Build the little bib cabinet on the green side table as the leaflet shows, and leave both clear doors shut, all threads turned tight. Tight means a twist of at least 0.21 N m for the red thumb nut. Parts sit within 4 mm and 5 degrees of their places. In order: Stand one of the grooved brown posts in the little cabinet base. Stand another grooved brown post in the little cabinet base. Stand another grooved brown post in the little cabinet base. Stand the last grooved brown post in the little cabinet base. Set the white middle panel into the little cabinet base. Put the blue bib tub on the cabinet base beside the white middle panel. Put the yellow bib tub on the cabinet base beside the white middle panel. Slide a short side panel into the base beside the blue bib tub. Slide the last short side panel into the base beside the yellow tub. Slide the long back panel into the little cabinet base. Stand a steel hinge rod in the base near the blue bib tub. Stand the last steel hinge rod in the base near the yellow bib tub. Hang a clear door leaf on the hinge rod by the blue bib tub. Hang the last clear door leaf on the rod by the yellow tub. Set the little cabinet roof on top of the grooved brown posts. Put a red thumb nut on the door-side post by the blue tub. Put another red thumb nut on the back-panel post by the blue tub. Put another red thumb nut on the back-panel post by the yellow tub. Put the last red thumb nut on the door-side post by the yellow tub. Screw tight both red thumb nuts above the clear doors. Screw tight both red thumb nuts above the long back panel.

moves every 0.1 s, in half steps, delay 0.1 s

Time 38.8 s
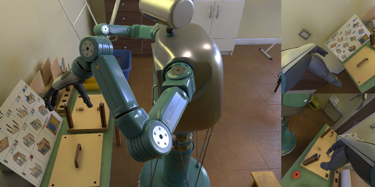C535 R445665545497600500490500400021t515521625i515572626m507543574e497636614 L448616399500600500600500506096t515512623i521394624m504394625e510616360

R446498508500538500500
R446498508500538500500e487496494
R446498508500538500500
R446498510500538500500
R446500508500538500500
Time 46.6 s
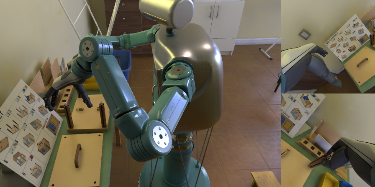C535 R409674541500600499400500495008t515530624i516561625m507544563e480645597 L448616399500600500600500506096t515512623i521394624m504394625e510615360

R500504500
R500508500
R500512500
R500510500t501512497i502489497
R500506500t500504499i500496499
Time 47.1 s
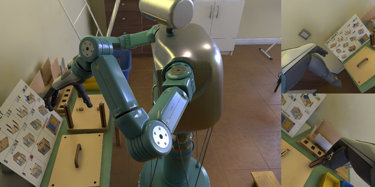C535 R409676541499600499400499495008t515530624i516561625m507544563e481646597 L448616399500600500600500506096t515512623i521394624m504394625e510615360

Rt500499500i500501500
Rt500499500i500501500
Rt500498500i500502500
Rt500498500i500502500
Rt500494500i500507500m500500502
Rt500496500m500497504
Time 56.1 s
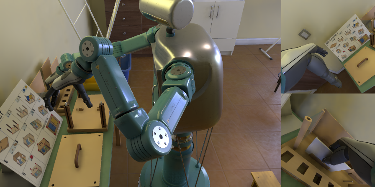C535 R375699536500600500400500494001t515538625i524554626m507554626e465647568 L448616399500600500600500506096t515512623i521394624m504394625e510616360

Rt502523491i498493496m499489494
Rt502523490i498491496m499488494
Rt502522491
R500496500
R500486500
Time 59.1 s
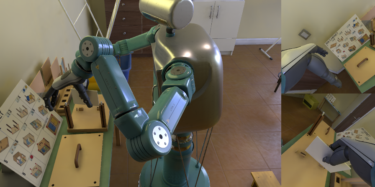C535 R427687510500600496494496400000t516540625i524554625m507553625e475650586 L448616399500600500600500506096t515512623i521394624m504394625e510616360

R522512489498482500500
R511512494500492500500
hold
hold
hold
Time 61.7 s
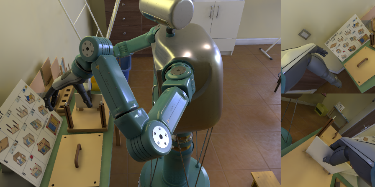C535 R431692509500600497511497401000t515540624i523554625m504553626e475652584 L448616399500600500600500506096t515512623i521394624m504394625e510616360

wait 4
Rt501521491
hold
hold
R500500502498498500500
R499500504498496500500
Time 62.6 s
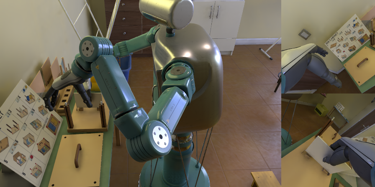C535 R431690508500600496511496401000t515540624i523554625m504553626e474651584 L448616399500600500600500506096t515512623i521394624m504394625e510616360

R499500506496496499500
R499500504496496499500
R500500502498496500500
R500500500
R500504500e499494504
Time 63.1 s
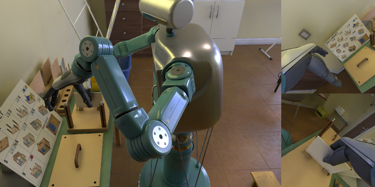C535 R431690509501600494515494401000t515540624i523554625m504553626e475652584 L448616399500600500600500506096t515512623i521394624m504394625e510616360

R500508500
R500510502
R502512500
hold
hold
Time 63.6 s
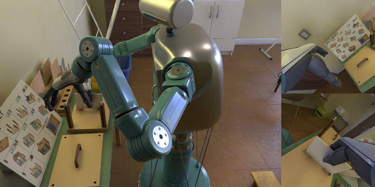C535 R431693509501600494515494401000t515540624i523554625m504553626e475652584 L448616399500600500600500506096t515512623i521394624m504394625e510616360

hold
R500506500t500521491i498489495m501489494
R500510500
R500514500
R500514500m499491495
hold
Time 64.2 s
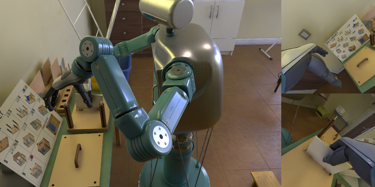C535 R431694509500600494515494401000t515540624i524554625m507552625e475652584 L448616399500600500600500506096t515512623i521394624m504394625e510615360

hold
hold
R500508502
R500504502
R500498502501502496500
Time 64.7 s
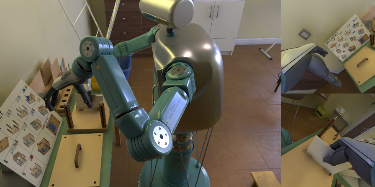C535 R431694509500600494515494401000t515541624i524555625m505553625e475652584 L449616399500600500600500506096t515512623i521394624m504394625e510616360

R502494500499502494500
R504492501499500494500
R504494499499500494500
R502498498
hold
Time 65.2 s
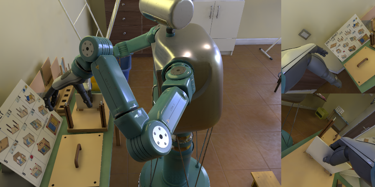C535 R432693509504600494514493401000t515541624i524555625m505553625e475652584 L448616399500600500600500506096t515512623i521394624m504394625e510616360

R502500500
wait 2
R500504500499500496500
R498508500
R498510500499502496500t500520492i497488495m500489495
R498510500499502496500
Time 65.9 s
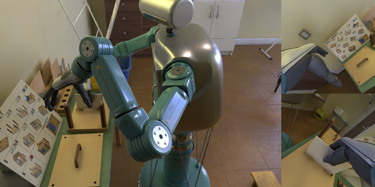C535 R432693509507600493513492401000t515541624i524555625m505553625e475652583 L448616399500600500600500506096t515512623i521394624m504394625e510616360

R500510500
R500510500500500498500
Rm499491495
hold
hold
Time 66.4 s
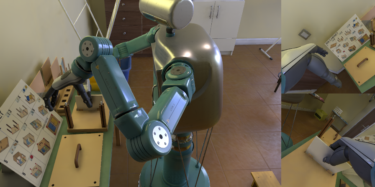C535 R431696509509599492512491401000t515540624i524554625m506553626e475653582 L448616399500600500600500506096t515512623i521394624m504394625e510616360

R500502500
R500504500t500516494i498491496m500493496
Rt500505498i499497499m500497499
Rt500499500i500501500m500501500
Rt500499500i500501500
Rt500499500i500502500m500502500
Rt500498500i500502500m500502500
R500502500t500494500i500506500m500507500
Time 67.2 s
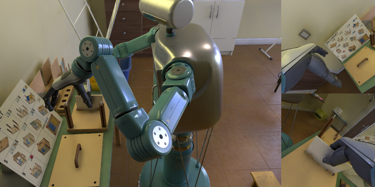C535 R431696509509599492512491401003t515538625i524556625m506555626e475653582 L448616399500600500600500506096t515512623i521394624m504394625e510616360

Rt500489500i500511500m500511500
Rt500491500i500508500
hold
hold
hold
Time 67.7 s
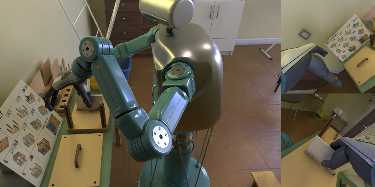C535 R431696509509599492512491401023t515528625i524566625m506566626e475653582 L448616399500600500600500506096t515512623i521394624m504394625e510616360

hold
hold
R500488500
R500474500
R500452500
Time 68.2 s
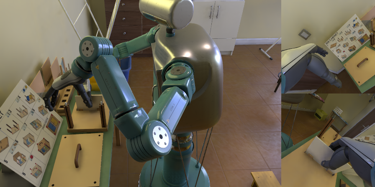C535 R431694509509599492512491401024t515527625i524566625m506566626e475653582 L448616399500600500600500506096t515512623i521394624m504394625e510616360

R502436502
R499432508500502500500
R500440516500506500500t500499500i500501500m500501500
R498462538502516500500
R496484562502526498500
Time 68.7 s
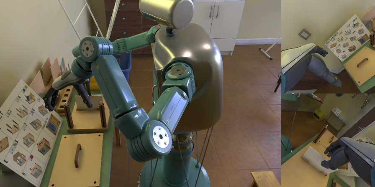C535 R431679512508599492508492401025t515527625i524566625m506567626e473648585 L448616399500600500600500506096t515512623i521394624m504394625e510616360

R496504580502532498500
R494512588502536500500e552488571
R496516590504538501500
R496516590504538501500
R494516590504536501500
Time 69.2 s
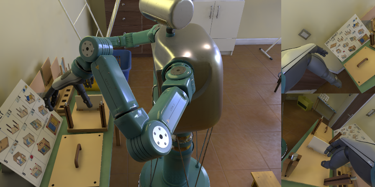C535 R430681536505600493474495404026t515527625i524567625m506567626e488644605 L448616399500600500600500506096t515512623i521394624m504394625e510616360

R494516592502536500500
R496516590502538500500
R494516590504538501500
R484516587504536499500
R475516583504536499500
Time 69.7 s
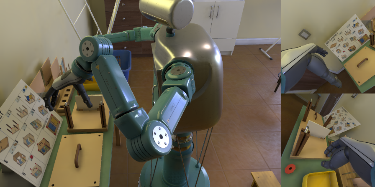C535 R428685560503600494443497418026t515527625i524567625m506567626e502638616 L448616399500600500600500506096t515512623i521394624m504394625e510616360

R461516579504538501500
R454516576504538501500
R448516575504538501500
R446516573504538501500
R446514573504536501500e485500494
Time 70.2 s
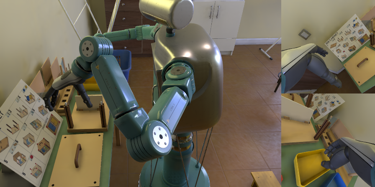C535 R416690581502600496418499442026t515527625i524567625m506567626e502638616 L448616399500600500600500506096t515512623i521394624m504394625e510616360

R446514573504536501500
R446516575504538503500
R448516573504538503500
R451516567506534501500
R455516558504530501500
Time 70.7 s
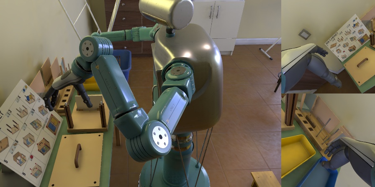C535 R403693599500600498405500470026t515527625i524567625m506567626e497639614 L448616399500600500600500506096t515512623i521394624m504394625e510616361

R467516541504522501500
R482512526502514500500
R492506511
hold
hold
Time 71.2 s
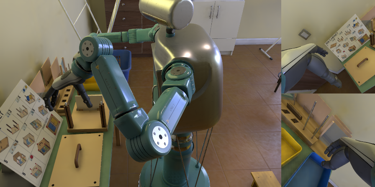C535 R397696607500600500401500484026t515527625i524567625m506567626e492641609 L448616399500600500600500506096t515512623i521394624m504394625e510616361

hold
hold
R500512500
R500524500502498500500
R500536498
R500542500t500504500i500498500m500496500
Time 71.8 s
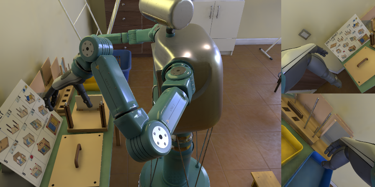C535 R397700606500600500401500483026t515527625i524567625m506567626e491642609 L448616399500600500600500506096t515512623i521394624m504394625e510616361

R500540498500498502500t500506500i500495500m500494500
R500532498t500506500m500494500
R500516500t500506500i500495500m500494499
Rt500505500i500495500m500494500
Rt500505500i500495500m500494500
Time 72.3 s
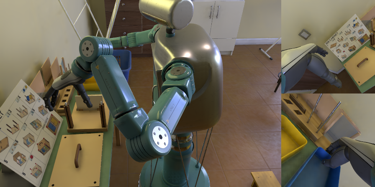C535 R397707606500600500402500482012t515534625i524561625m506560625e491645606 L448616399500600500600500506096t515512623i521394624m504394625e510616361

Rt500505500i500495500m500495500
Rt500505500i500495500m500494500
Rt500506500i500495500
Rt500501500i500494500m500499500
Rt501508497i499498499m500496497
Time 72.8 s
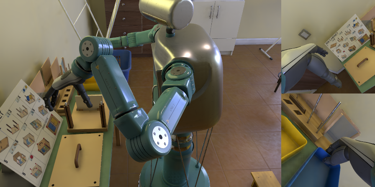C535 R397707606499600500402499482000t515539625i524554626m506554627e491645606 L448616399500600500600500506096t515512623i521394624m504394625e510616361

Rt501515494i498495497m500493495
Rt502521491i498493496m499490494
Rm499491495
Rt502519493i498492497
R500498500t502518493
R500488500
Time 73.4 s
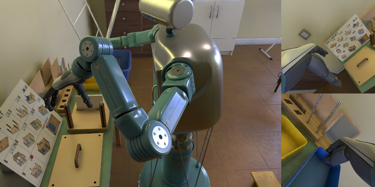C535 R397707606499600500402500482000t515541624i524554625m506553625e491645606 L448616399500600500600500506096t515512623i521394624m504394625e510616361

R500474500
R500458500
R500448502
R500452502
R500464500
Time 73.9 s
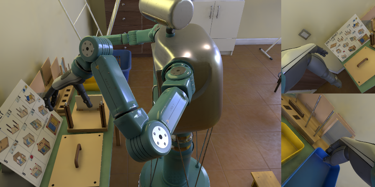C535 R397698606499600500402499482000t515541624i524554625m506553625e492642609 L448616399500600500600500506096t515512623i521394624m504394625e510616361

R500482500
R500494500
hold
hold
hold
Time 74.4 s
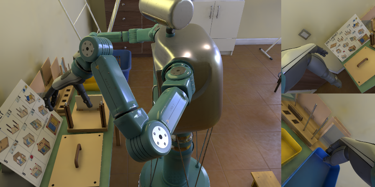C535 R397695606499600500402499482000t515541624i524554625m506553625e492641610 L448616399500600500600500506096t515512623i521394624m504394625e510616361

R500488500
R500474500
R500452500
R500436500
R500424500e498464512
R500420498500500498500
